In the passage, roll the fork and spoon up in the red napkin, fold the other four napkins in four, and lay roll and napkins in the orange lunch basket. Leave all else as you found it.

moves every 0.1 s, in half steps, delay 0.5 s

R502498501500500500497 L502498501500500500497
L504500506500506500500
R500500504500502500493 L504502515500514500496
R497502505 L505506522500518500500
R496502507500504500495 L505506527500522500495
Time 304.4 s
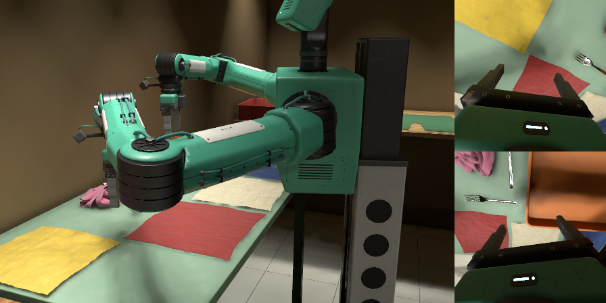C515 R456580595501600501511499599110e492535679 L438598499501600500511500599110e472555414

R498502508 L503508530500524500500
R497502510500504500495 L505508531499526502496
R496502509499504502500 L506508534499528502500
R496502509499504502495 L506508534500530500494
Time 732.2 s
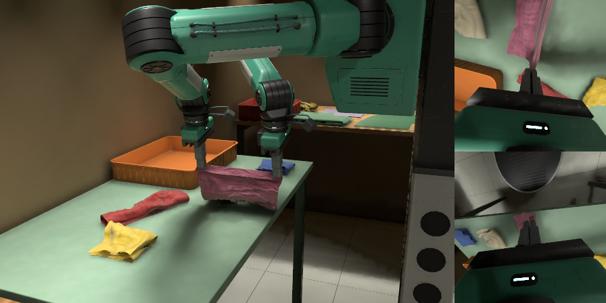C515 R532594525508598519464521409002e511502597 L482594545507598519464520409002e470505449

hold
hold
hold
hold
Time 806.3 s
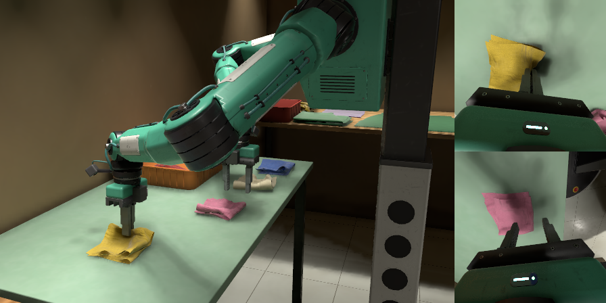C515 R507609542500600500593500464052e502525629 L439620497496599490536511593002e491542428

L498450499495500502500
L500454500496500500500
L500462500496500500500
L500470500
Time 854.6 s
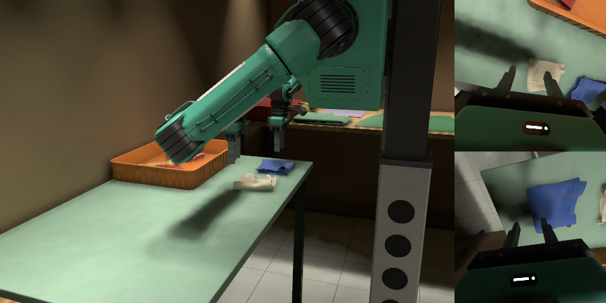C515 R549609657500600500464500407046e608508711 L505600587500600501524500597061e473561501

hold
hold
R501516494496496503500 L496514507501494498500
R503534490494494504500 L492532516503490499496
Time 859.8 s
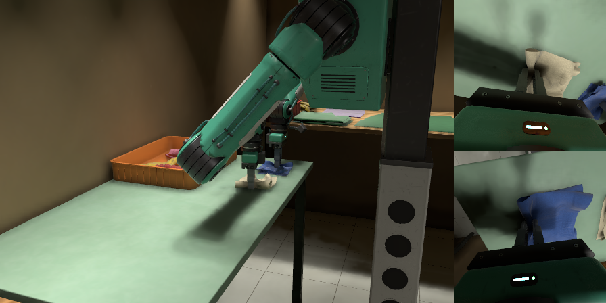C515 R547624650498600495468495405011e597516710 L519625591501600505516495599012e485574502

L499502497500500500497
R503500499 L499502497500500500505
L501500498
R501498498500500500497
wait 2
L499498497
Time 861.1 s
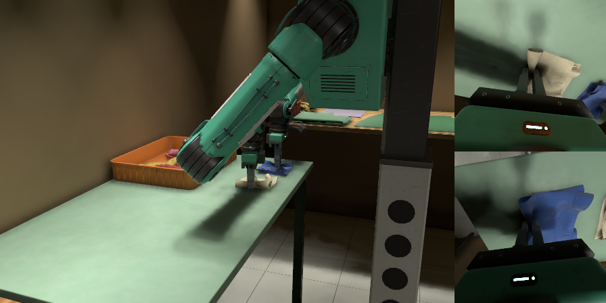C515 R547624651498600495468495405009e597516710 L519624591501600505516495599010e485574502

L500490500504500500500
L500488500504500500500
L502486501504500500500
L502480501507500499500
L503472504510502498500
L503462508512502499500
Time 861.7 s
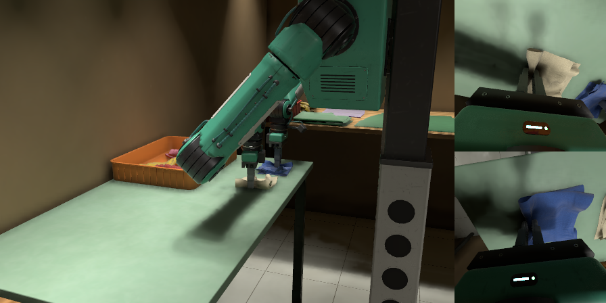C515 R547624651498600495468495405009e597516711 L519624591501600506516494599009e485574502

L502454510514502498500
R501498498 L502452510514502498500
L501452507510502498500e485486499
L499452506508504497500e483484503
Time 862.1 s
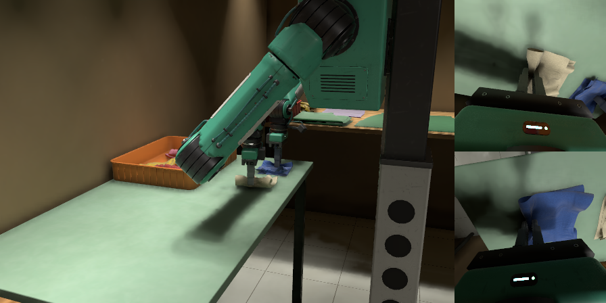C515 R547624651498600495468495405009e597516711 L519620592501600510516490598009e485573501

L497452505507504499500e483484503
L496452504507504499500
L494454504505506498500
L496462503
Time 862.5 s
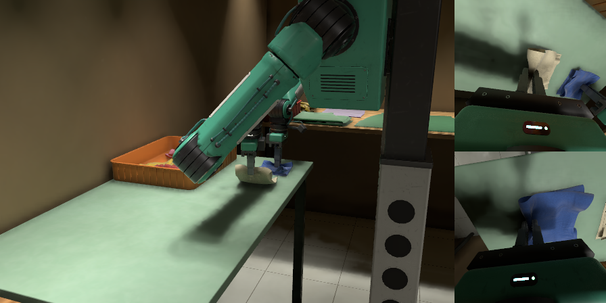C515 R547624651498600495468495405009e597516710 L519612594503598519517481597009e483572499

L497470501504504500500
L499482502
hold
hold
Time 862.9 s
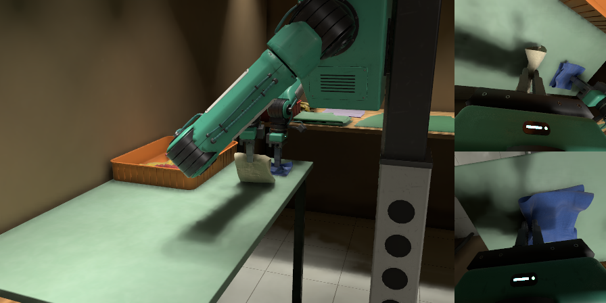C515 R547624651498600495468495405009e597516710 L518601596505597525520475595009e480569500

hold
L502498496
hold
hold
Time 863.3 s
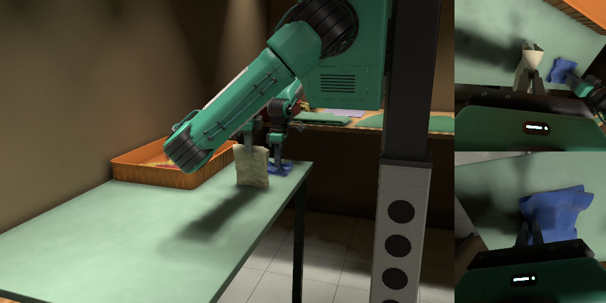C515 R547624651498600495468495405009e597516710 L517595597506596527522472593009e478567500

hold
hold
hold
hold
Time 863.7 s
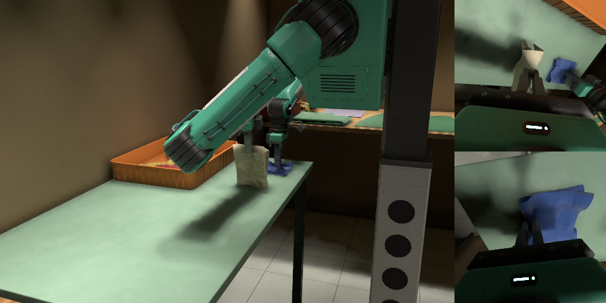C515 R547624651498600495468495405009e597516710 L517595597506596527522472593009e478567501

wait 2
L490474511
L480446528503502499500
L472428538505502498500
L469426540508502497500
L467436544508504497500e478466536
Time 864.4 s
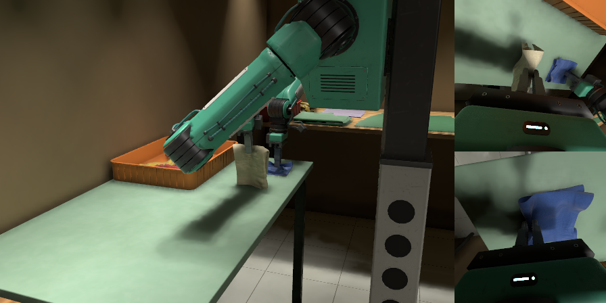C515 R547624651498600495468495405009e597516710 L517595597506596527522472593009e478567500

R502498496 L470454548507504499500e482470536
L469472554507504499500
L469484558508502497500
L469490563510502498500
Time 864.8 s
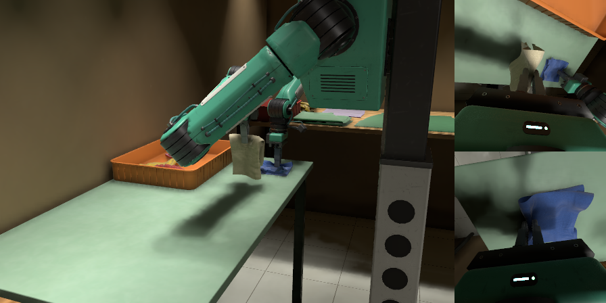C515 R547624651498600495468495405009e597516710 L514588601507596528523471593009e476563506

L469492567510504498500
L470492574510504498500
L471492577510504498500
L473492578510504498500
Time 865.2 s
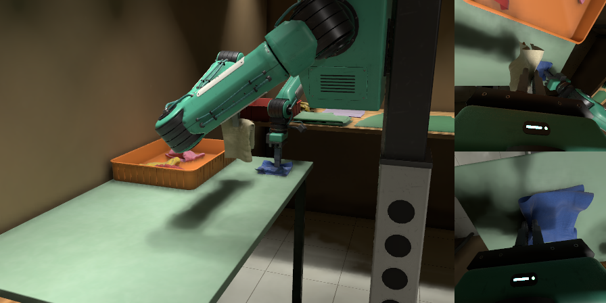C515 R547624650498600495468495405009e597516710 L506576613510594533525465590009e472557514

L474494579510502498500
L477494578510502498500
L477496578512504499500
L479498579513504497500e515480554
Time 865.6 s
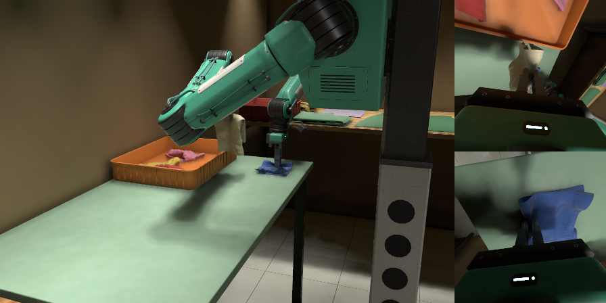C515 R547624650498600495468495405009e597516710 L499574628513591539526459587009e473555522

L482502582513504497500
L485510584513504497500
L487516581513502497500
L492522570513502497500
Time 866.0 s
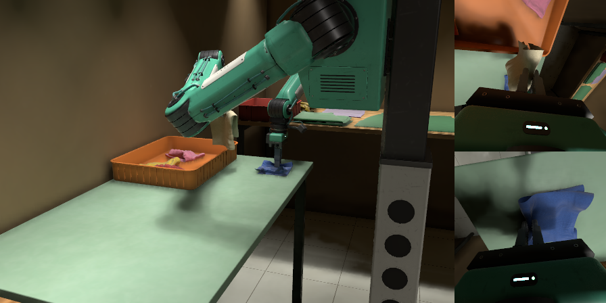C515 R547624650498600495468495405009e597516711 L494573646516588544528453584009e476552534

L497530552513502497500
L501550534513500495500
L504564520511498496500
L503546508
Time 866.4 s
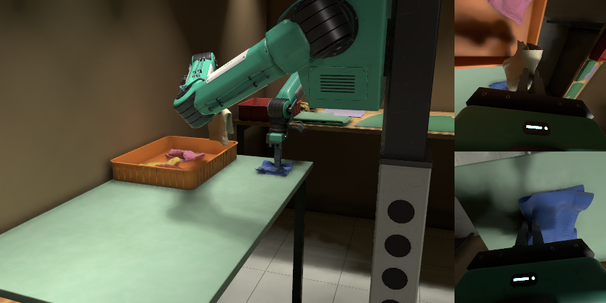C515 R547624650498600495468495405009e597516711 L489574665519584551529446579009e481548546

L502514501503500499500
hold
hold
hold
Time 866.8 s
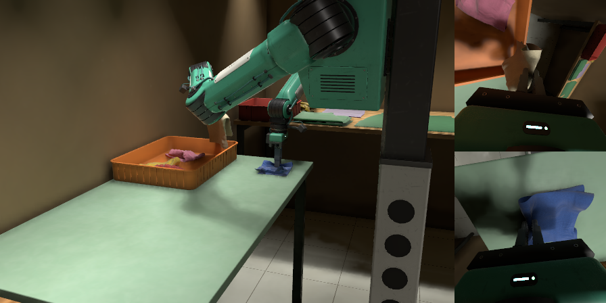C515 R547624651498600495468495405009e597516710 L488582677523579557528438573009e488549554

hold
hold
L504496497
hold
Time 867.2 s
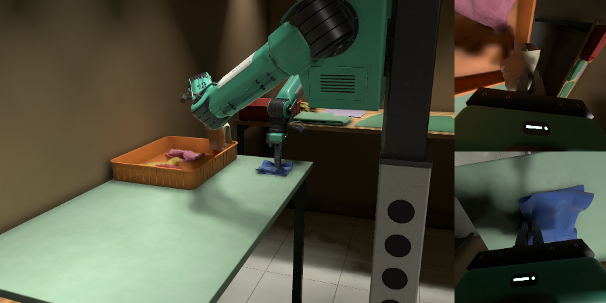C515 R547624650498600495468495405009e597516710 L488588679523577560527436572009e490552554

hold
hold
hold
hold
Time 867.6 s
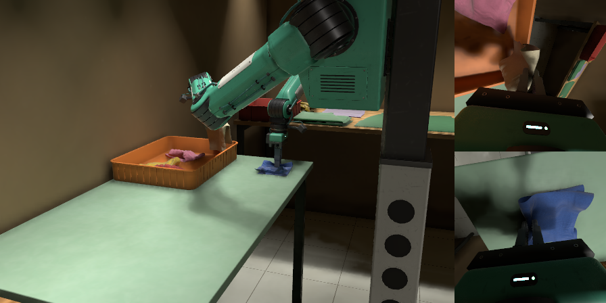C515 R547624650498600495468495405009e597516710 L488588679523577560527436572009e490552554

L511514505502500501500
L518530509504502500500
L513530497
L496522480504500500500
L485516462e485518463
L483514449504500497500
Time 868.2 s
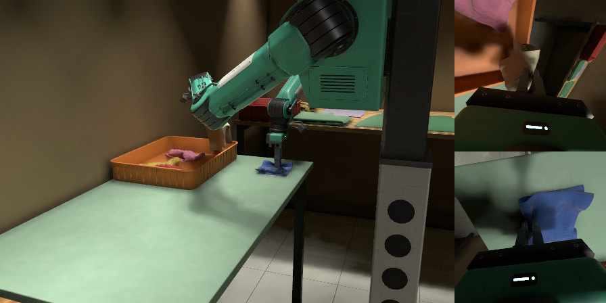C515 R547624650498600495468495405009e597516710 L489588679523577560527436572009e490552554

L482516451
L485520457
L488522461
L488524461
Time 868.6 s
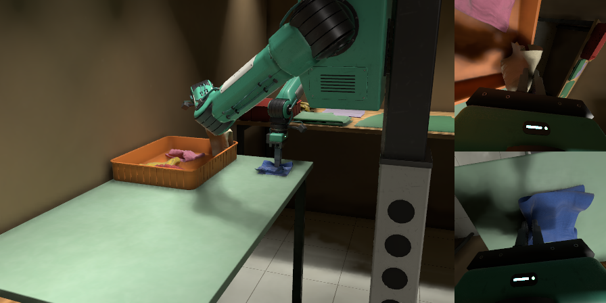C515 R547624651498600495468495405009e597516710 L490595678524575562528434570009e492555553

L487528462
L487532462
L488534465499500502500
L488538465497500501500
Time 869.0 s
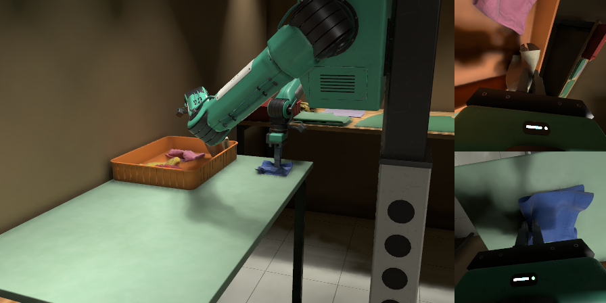C515 R547624650498600495468495405009e597516710 L486598669524574563527433569009e489561543

L491536469497500501500
L491530473
L496516485
hold
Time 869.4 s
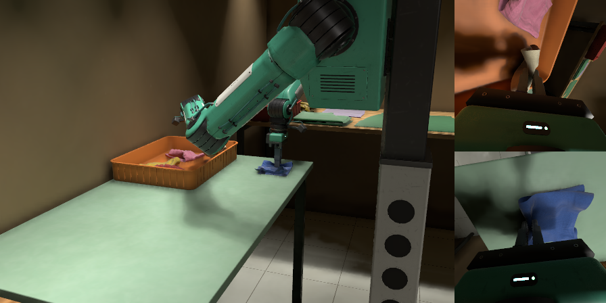C515 R547624650498600495468495405009e597516711 L483606660524574563527433569009e488565536

hold
L502498496
L502498496
L499502497
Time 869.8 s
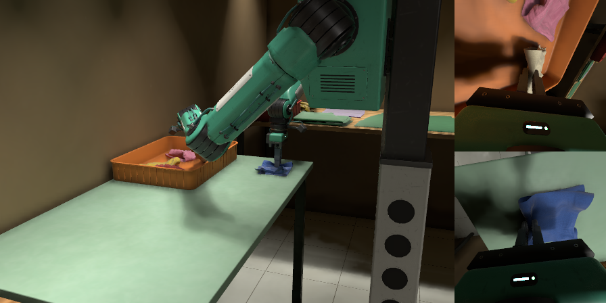C515 R547624650498600495468495405009e597516711 L481613655524575562528434570009e488568531

L497510496
L496518496498500499500e498496508
L495520497
L496516500
L499512502
L501508507
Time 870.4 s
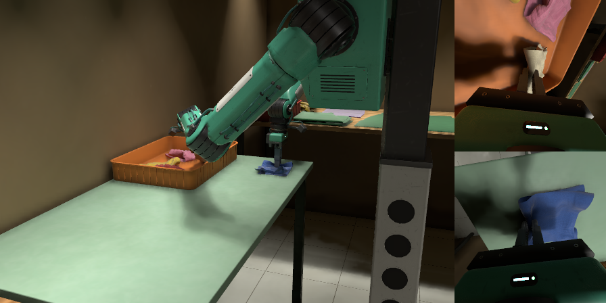C515 R547624650498600495468495405009e597516711 L481613655524575561528434570009e488568530

L504506511
L505504513
L505502513
L505500509
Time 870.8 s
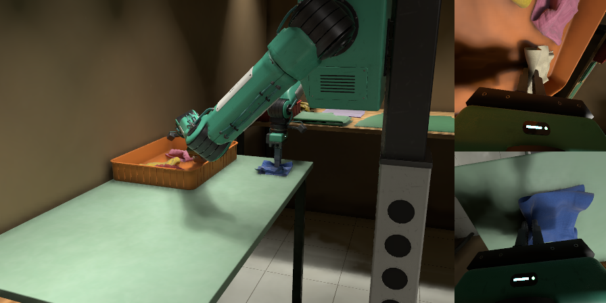C515 R547624650498600495468495405009e597516711 L479618654524576561527435570009e489568531

L502498501
hold
hold
hold
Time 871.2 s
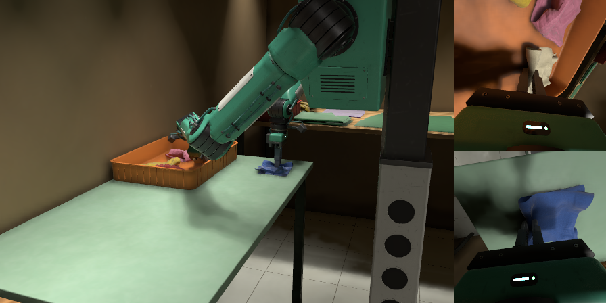C515 R547624650498600495468495405009e597516711 L480620657524576561527435571009e490568534

L502496501500500500509
L504494504500500500511
L506492505
L504492504500500500507
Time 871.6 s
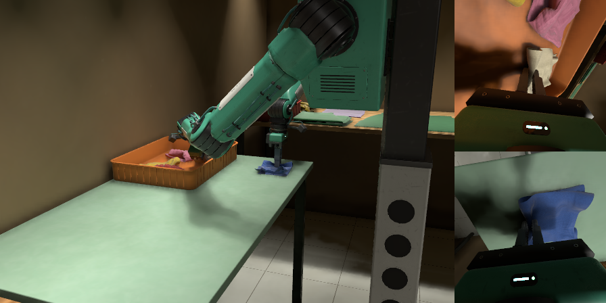C515 R547624650498600495468495405009e597516711 L480620658524576561527435571009e491567536

L504490506
L503490504
L501490494
L496490485
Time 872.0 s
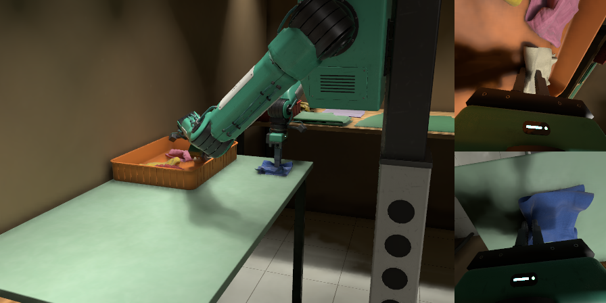C515 R547624650498600495468495405009e597516711 L480620659524576561527435571020e491567537

L492490476
L490488471
L492484471496500503500
L495476479492500503500
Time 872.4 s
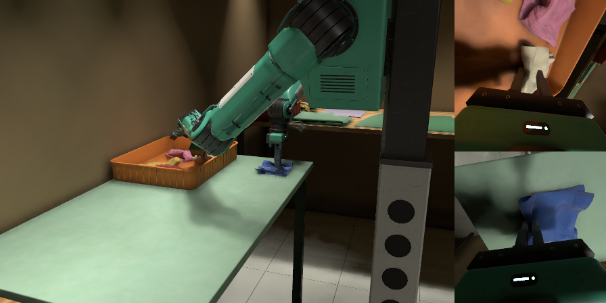C515 R547624651498600495468495405009e597516711 L481618661524576561527435571027e491566538

L495464482484500505500
L497454483475500510500
L495448482470500512500e466446528
L496446485470500512500
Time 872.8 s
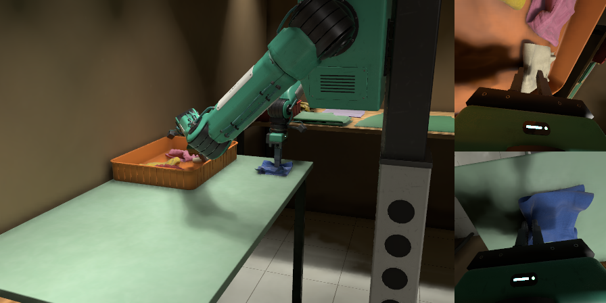C515 R547624650498600495468495405009e597516710 L479617656524576561527435571027e489567533

L496452485472500511500
L497462487478500509500
L500478491487500505500
hold
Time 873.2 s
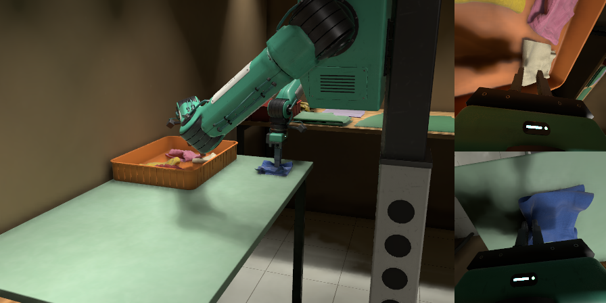C515 R547624650498600495468495405009e597516711 L478609652519585549531447579027e484563533

hold
hold
R501496498 L498490481496500503500
R501494498 L498482463494500504507
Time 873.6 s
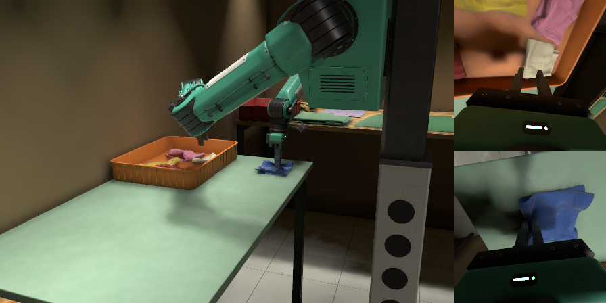C515 R547624650498600495468495405009e597516711 L477600650512594533534465587027e479553539

R500490496499500502500 L497476452491500505500
R500490496497500501500 L497474447489502504509
R500490496497500501500 L497474443489502504500
R500490496497500501500 L497476438489500504504
R500488496497500501500 L496478436489500504500e478490463
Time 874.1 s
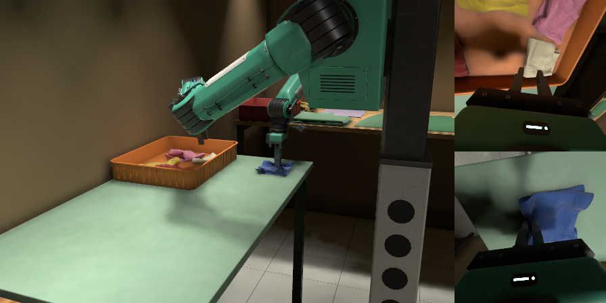C515 R547624650498600495468495405009e597516711 L477600649512594531534466588027e479552539

R500486496497500501500 L493482432492500503504e477490457
R500484496495500502500 L494484426492500503500
R500484496495500502500 L495486420492500503504
R503482495495500502500 L493486414492500503500
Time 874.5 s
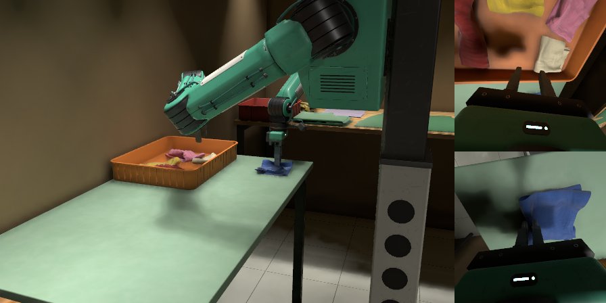C515 R547622650498600494468493405009e598515711 L476594638509597524536475590038e474550532

R501480494495500502500 L491488409492500503503
R498478495495502502500 L492488407493500501500
R498478495495500502500 L492488403493500501500
R501478494495500502500 L492490403493500501500e489490419
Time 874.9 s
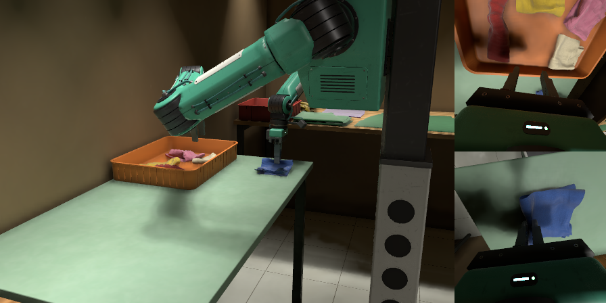C515 R546620650497600491468490406009e601513711 L474590623506598517536481591046e469549522

R501478494495500502500 L492490403495500502506
R498478495495500502500 L492492403495500502500
R498478495495500502500 L494494403495500502500
R498476495495500502500 L493494405495500502500
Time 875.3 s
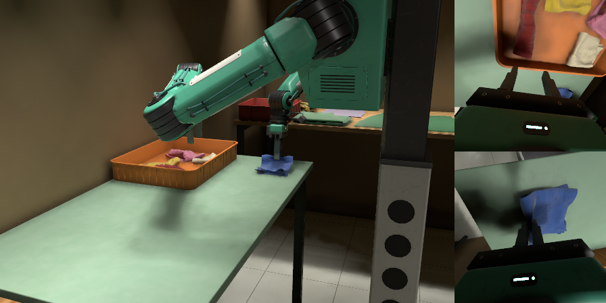C515 R546616649495599487468486406009e604511711 L473588607504599513536487592053e466549507

R498476495 L493492405496500500504
R498476495497500501500 L495494402496500500500
R497476496497500501500 L496496395e519474402
R496474496496500503500 L495496393497500501500
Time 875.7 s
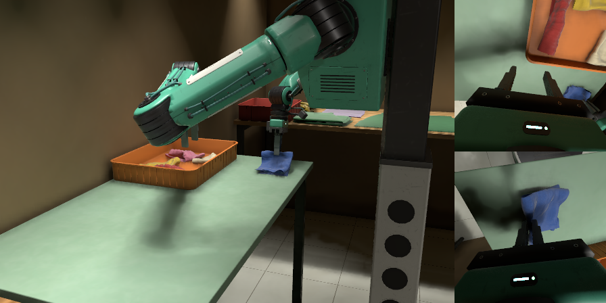C515 R546611648494598482468481407009e608509711 L470586584503600508537491593059e464548489

R496474496 L494494390496500503500
R496474496497500501500 L495496393
R495474497 L494496394496500500507
R495474497497502501500 L495496402
